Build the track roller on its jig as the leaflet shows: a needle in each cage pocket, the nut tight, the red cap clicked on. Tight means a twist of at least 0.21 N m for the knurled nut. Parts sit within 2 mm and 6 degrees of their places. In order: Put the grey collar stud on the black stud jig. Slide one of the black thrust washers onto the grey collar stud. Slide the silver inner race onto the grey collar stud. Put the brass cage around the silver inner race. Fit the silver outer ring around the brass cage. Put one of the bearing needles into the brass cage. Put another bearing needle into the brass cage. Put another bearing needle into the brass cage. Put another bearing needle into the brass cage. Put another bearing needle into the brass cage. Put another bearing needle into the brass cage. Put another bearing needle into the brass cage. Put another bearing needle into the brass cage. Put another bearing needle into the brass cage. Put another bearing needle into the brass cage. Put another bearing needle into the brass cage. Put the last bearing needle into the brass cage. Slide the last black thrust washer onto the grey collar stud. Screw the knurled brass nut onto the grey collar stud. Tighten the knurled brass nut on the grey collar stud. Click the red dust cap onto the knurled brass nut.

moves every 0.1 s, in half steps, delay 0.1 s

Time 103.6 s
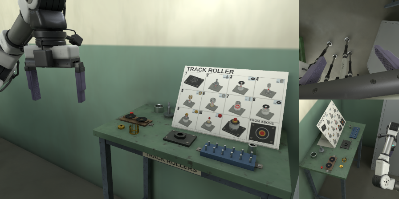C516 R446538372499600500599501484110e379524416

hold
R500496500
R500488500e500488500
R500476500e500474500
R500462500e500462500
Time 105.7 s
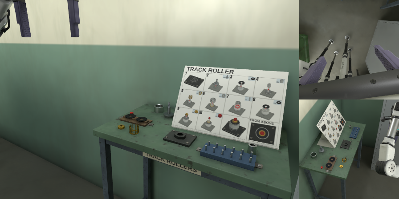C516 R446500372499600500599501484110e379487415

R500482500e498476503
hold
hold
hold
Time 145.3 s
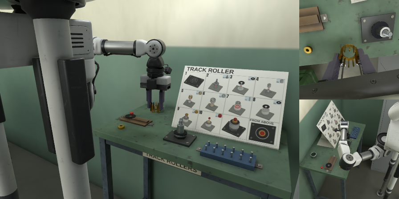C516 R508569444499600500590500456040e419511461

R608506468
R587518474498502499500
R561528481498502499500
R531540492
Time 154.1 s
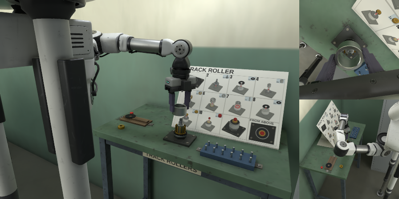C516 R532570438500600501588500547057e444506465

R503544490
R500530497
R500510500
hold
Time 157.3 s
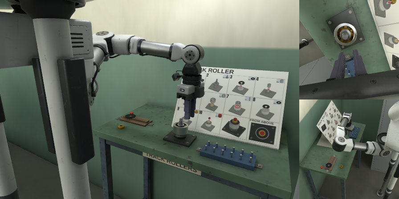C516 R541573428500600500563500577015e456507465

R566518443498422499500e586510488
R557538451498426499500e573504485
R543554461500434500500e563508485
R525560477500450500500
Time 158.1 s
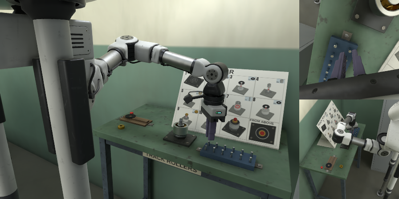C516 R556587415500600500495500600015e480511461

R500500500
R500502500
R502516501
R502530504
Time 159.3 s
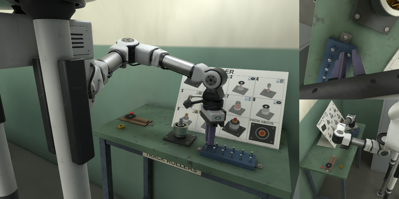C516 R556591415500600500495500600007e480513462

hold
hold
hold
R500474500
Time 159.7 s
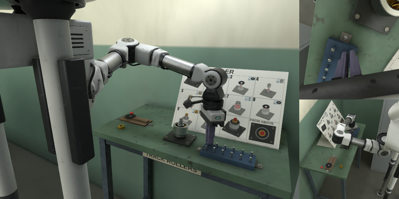C516 R556591415500600500495500600006e480513462

R499446502
R491420511
R479414524e461480506
R460430545e438502518
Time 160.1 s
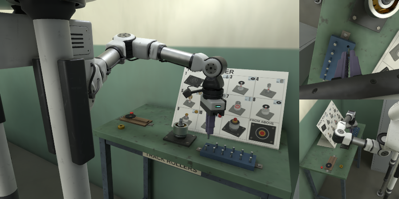C516 R555579416501600500495500600006e477509461

R443456564e421514522
R434484575
R435500574
R449518554502500501500
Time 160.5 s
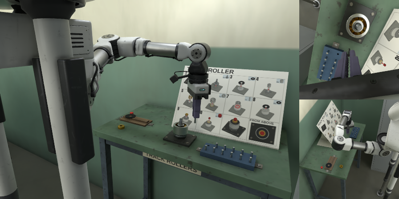C516 R544572429501600500495500600006e462510465

R469526534
R487520515
hold
R500500500
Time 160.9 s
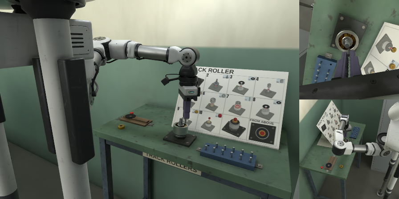C516 R538575436500600500495500600006e452512467

hold
hold
R500504500
R498510499
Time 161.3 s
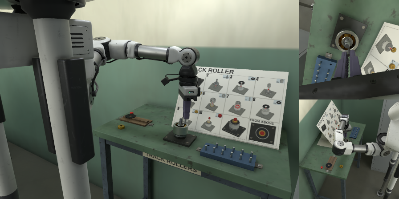C516 R538575436500600500495500600006e452512467

R500512497
R500512500
R500512500
R500512500
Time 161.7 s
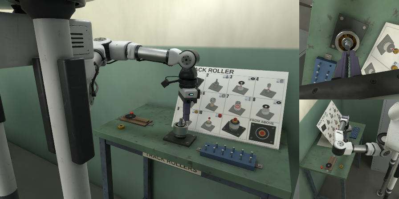C516 R538578436500600500495500600006e452513467

R500512500
R500512500
R500512500
R500512500
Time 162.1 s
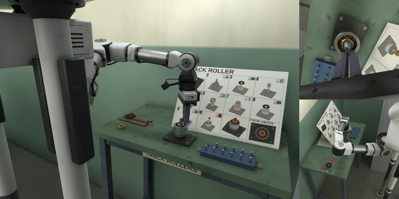C516 R538580436500600500495500600006e453514467

R500510500
R500506500
R501502498500500500510
hold
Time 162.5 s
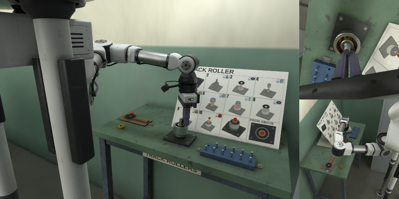C516 R538582436500600500495500600006e453515468

R500500500
hold
hold
hold
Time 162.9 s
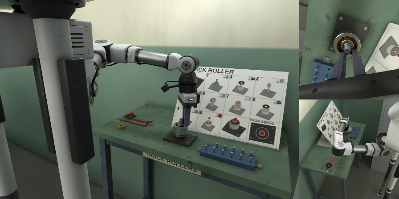C516 R538582436500600500495500600016e453515468

R498482499500502500500
R501462496500504500500
R510456479500512500500
R521464460500522500500
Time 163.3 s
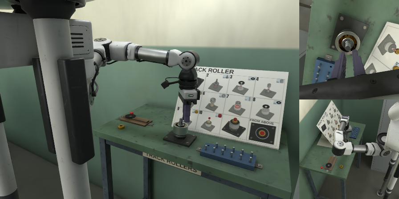C516 R538578435500600500497500600016e453513467

R533478436500530500500
R541488420500534500500
R544504411500536500500
R541518414500538500500
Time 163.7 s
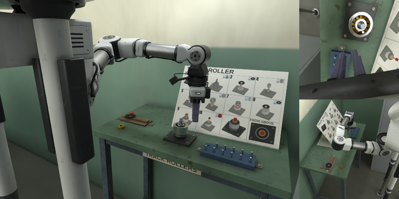C516 R545573421500600500519500598016e463511466

R534538429500536500500
R525554448500532500500
R513558472500524500500
R505550488498514499500
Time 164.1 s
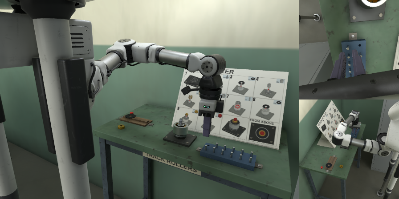C516 R551582408500600501542499591016e478514463

R503528497498506499500
R500510500
hold
R500500500500500500500
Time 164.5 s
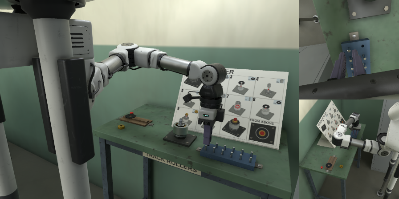C516 R551587407500600500546500589016e480517463

R500502500
R499510502
R499518502
R499522502
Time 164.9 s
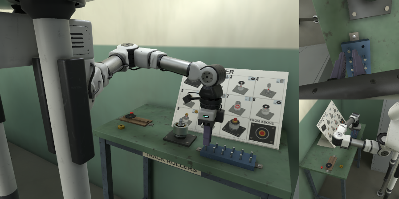C516 R551587407500600500546500589016e480518463

R498520499
R498512499
R500504500
hold
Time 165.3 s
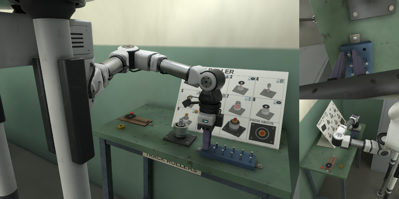C516 R551591407500600500546500589016e480520464

R500500500500500500484
hold
hold
hold
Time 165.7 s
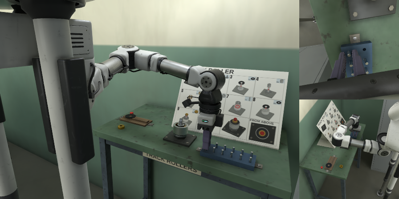C516 R551591407500600500546500589016e480520464

hold
hold
hold
hold
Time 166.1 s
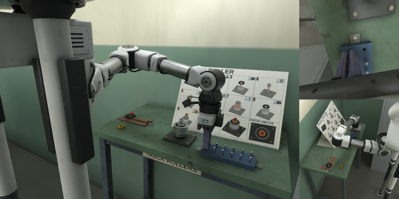C516 R551591407500600500546500589005e480520464

R500474500
R499444504
R493418515
R484412531e461466503
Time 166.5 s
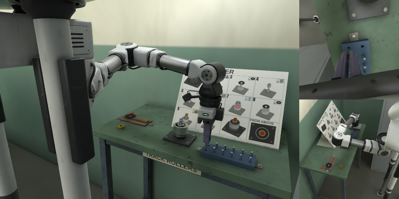C516 R551586407500600500546500589005e479517463

R469430558e438480511
R457456579
R450484591
R449502588
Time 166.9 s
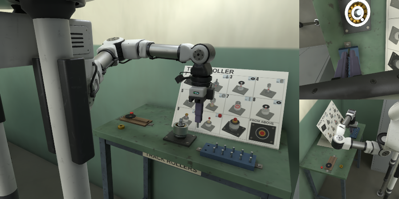C516 R544571420501600500546500589005e467512465

R460518569
R477526543
R490520521
hold
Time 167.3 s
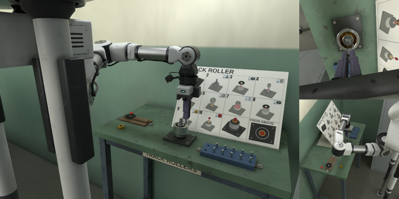C516 R538574432500600499546500589005e453515468

hold
hold
R500502500
R500508500
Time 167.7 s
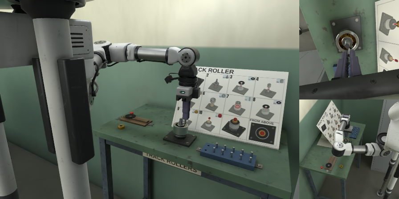C516 R537575433500600500546500589005e453516468

R500512500
R500512500
R500512500
R500512500
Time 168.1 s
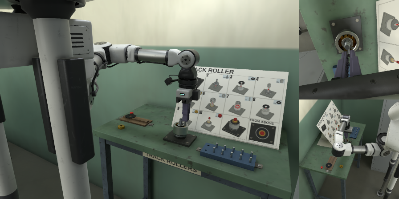C516 R537577433500600500546500589005e453516468

R500512500
R500510500
R500510500
R500512500
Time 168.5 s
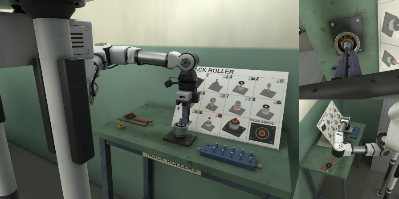C516 R537580433500600500546500589005e453518468

R500512500
R500510500
R500504500500500500510
R500502500
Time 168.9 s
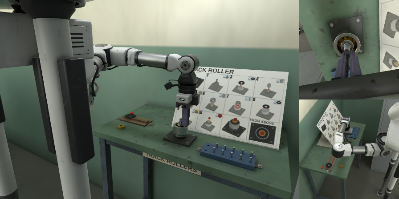C516 R537582433500600500546500589005e453519468

hold
hold
hold
hold
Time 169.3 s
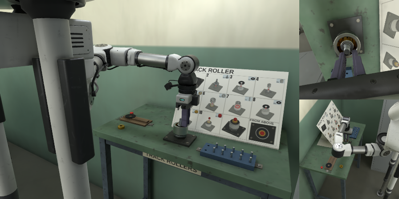C516 R537582433500600500546500589015e453519469

hold
hold
R501480498500502500500
R504462495500504500500
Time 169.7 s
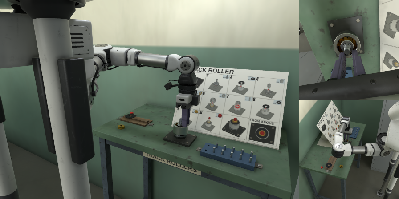C516 R537582433500600500546500589015e453519469

R519456484500512500500
R537464468500522500500
R557478451502530501500
R570490439502534501500
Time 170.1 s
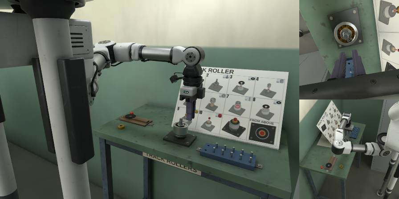C516 R542574429500600500556500583015e457515468

R575504433500536500500
R573516436500538500500
R561538447500536500500
R545556459498532499500
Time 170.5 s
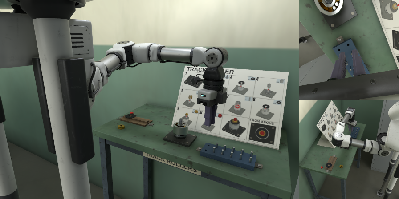C516 R557575415499600500575500566015e477516464

R527560478500522497500
R511550491501514498500
R501530498500508500500
hold
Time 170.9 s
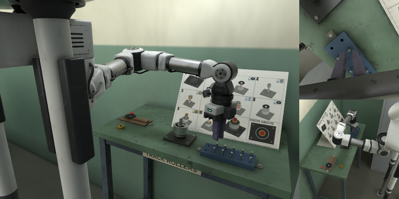C516 R562586411500600501584500554015e486522462

hold
hold
R501516498
R501530498500500500485
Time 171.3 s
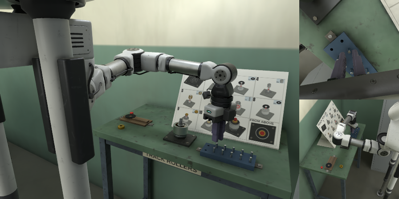C516 R562587411500600500584500554015e486522462

R501526498
R500510500
hold
hold
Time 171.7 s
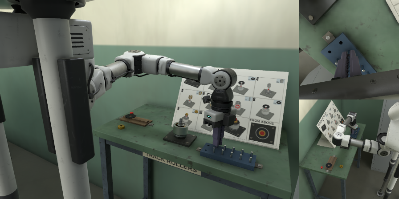C516 R562591411500600500584500553005e486524462

hold
R500472500
R496440502e493478499
R483416514
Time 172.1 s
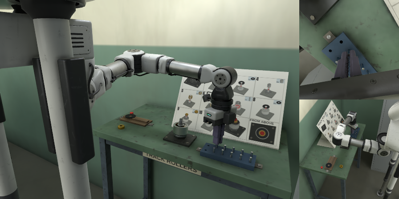C516 R562588411500600500585500553006e486524462

R464412527
R439430548
R420458561
R409488570500500500500
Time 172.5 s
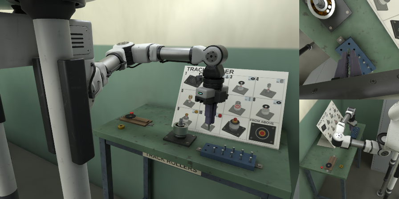C516 R553572418500600500585500553006e477517464

R412504567
R432518550
R457526532
R480520514
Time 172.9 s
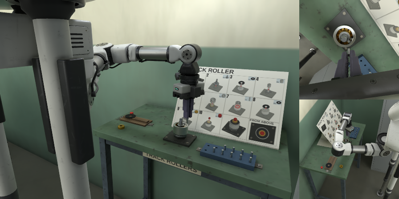C516 R537573430501600500585500553006e455518468

R493508505
hold
hold
R500502500
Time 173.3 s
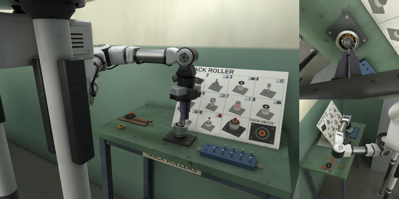C516 R536575431500600500585500553006e452519469

R500508500
R500512500
R500512500
R500512500
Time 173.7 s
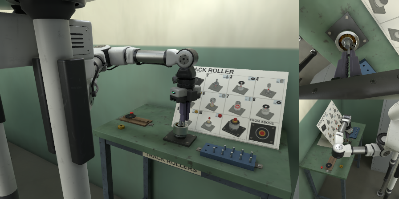C516 R536577431500600500585500553006e452520469

R500512500
R500512500
R500512500
R500512500
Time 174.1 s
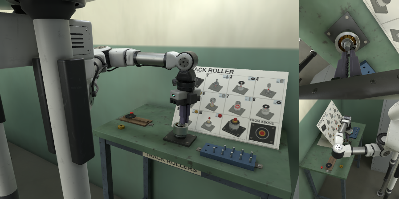C516 R536579431500600500585500553006e452521469

R500512500
R500512500
R500510500
hold
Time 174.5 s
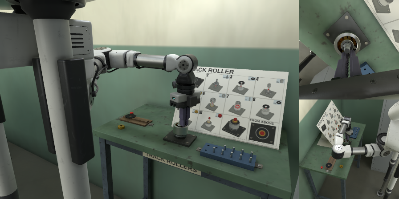C516 R536582431500600500585500553006e452522469

R500502500500500500510
hold
R500500500
hold
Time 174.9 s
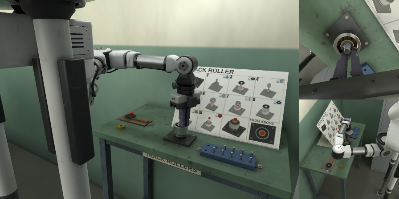C516 R536582431500600500585500553015e452522469

hold
hold
hold
hold
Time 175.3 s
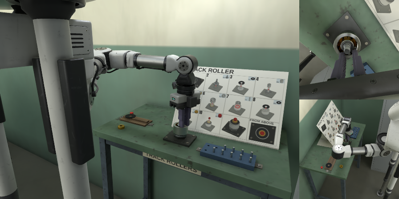C516 R536582431500600500585500553016e452522469

R501480498
R504460495500504500500
R515456479500512500500
R532466459500522500500
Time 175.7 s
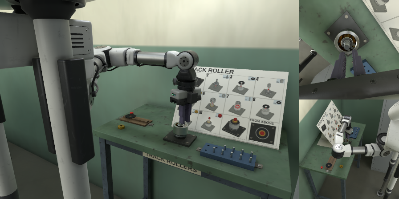C516 R536578431500600500585500553016e453520469

R550478438502530501500
R562490424500534500500
R565502416500536500500
R563516419500536500500
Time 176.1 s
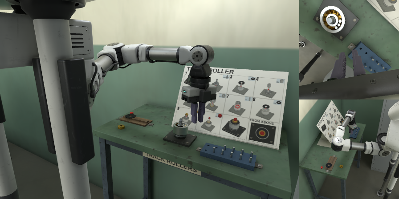C516 R546573417500600500595500533016e467517467

R554536430500536500500
R541554445500532500500e567536483
R524558468498524499500
R510552488500516497500
